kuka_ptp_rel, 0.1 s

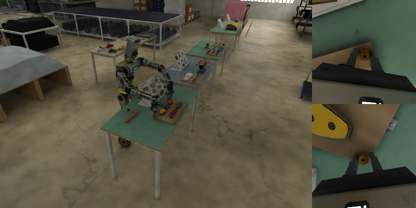R joints 77 38 -97 57 -91 71 163, 557 -318 38, 2 0 -100, 60 -80 1, 35. L joints 79 14 -101 57 -91 74 -165, 546 101 35, -2 1 -100, 48 88 0, 35. Torso joints 487. Base. Camera 1368 -1854 1313, -39 74 -54, 88 47 1

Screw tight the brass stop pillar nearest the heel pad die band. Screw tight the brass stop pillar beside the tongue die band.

R: PTP_REL {A1 -0.05, A2 0.05, A3 0.13, A4 0.07, A5 -0.01, A6 -0.03, A7 -10.04}
L: PTP_REL {A1 -0.13, A2 0.11, A3 0.27, A4 -0.11, A5 0.09, A6 0.11, A7 10.22}
